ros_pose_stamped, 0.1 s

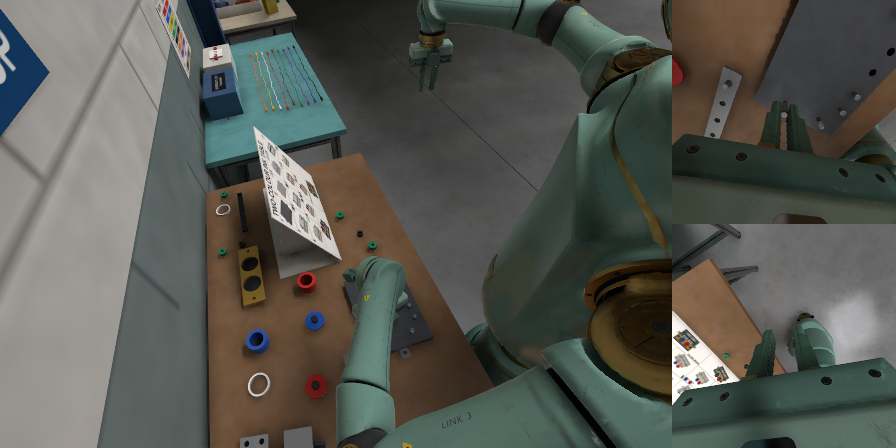R 442 -523 321, 0 0 -100, -87 -50 0, 23. L 329 151 90, 0 1 -100, -54 -84 -1, 9. Base. Camera 227 429 806, 35 -55 -76, -89 -44 -10
right_pose: {position: {x: 0.4421, y: -0.5230, z: 0.3212}, orientation: {x: 0.866, y: -0.500, z: -0.002, w: 0.001}}
right_gripper: {position: 0.0235}
left_pose: {position: {x: 0.3289, y: 0.1514, z: 0.0896}, orientation: {x: -0.960, y: 0.280, z: 0.002, w: 0.003}}
left_gripper: {position: 0.0086}
base: {forward: 0.0000, left: 0.0000, turn_left: 0.000}

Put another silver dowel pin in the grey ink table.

right_pose: {position: {x: 0.4420, y: -0.5231, z: 0.3213}, orientation: {x: 0.866, y: -0.500, z: -0.002, w: 0.001}}
left_pose: {position: {x: 0.3231, y: 0.1034, z: 0.0833}, orientation: {x: -0.960, y: 0.280, z: 0.000, w: 0.002}}
left_gripper: {position: 0.0000}
base: {forward: 0.0000, left: 0.0002, turn_left: 0.000}
